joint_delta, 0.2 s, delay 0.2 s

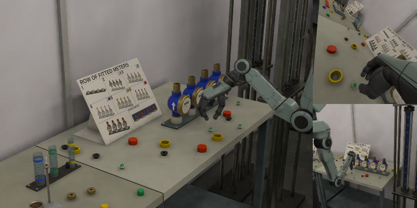R joints -24 4 123 23 -94 -32, 459 275 75, 5 2 -100, 43 90 5, 21, tips 20 38 147, 31 78 149, 8 79 149, -13 49 78. Torso joints 650. Base. Camera -1157 1572 941, 79 -49 -37, -53 -85 0

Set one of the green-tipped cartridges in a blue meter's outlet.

R497493478501514513508t500493501i501502500m500502500r500500501 B500500500
